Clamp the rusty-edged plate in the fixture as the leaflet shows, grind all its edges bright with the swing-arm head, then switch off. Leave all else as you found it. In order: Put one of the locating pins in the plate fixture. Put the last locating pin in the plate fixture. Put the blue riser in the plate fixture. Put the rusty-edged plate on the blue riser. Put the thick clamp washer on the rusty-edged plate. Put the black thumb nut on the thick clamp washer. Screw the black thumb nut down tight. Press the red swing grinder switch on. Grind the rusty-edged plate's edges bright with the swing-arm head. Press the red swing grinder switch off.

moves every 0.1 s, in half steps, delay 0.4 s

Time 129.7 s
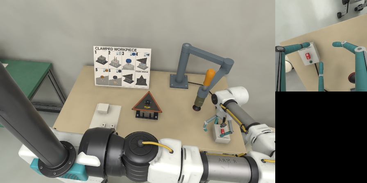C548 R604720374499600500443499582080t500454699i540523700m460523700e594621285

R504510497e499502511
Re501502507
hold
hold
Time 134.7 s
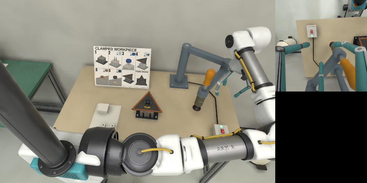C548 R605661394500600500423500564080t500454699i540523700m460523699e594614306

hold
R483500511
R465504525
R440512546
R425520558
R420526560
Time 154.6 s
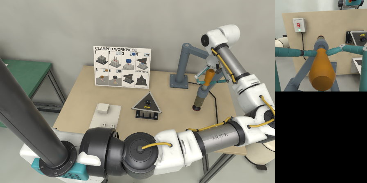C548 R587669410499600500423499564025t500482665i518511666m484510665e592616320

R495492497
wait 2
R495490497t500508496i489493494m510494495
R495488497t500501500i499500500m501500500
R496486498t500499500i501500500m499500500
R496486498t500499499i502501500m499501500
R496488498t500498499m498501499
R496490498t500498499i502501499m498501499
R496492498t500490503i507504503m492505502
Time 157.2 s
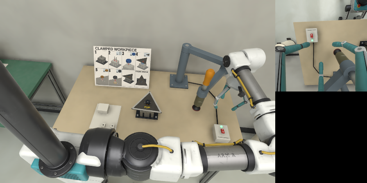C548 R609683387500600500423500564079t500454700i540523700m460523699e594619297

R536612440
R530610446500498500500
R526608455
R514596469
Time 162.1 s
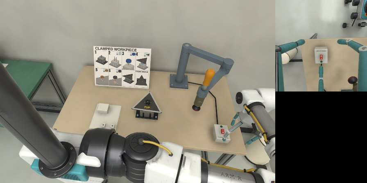C548 R620704356499600499422500563114t500436700i555532700m445531700e590615270

hold
hold
hold
hold
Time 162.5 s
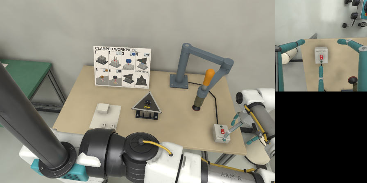C548 R620704356499600499422500563114t500436700i555532700m445531700e590615270

hold
hold
hold
hold
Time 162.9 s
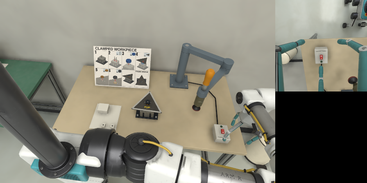C548 R620704356499600499422500563114t500436700i555532700m445531700e590615270

done
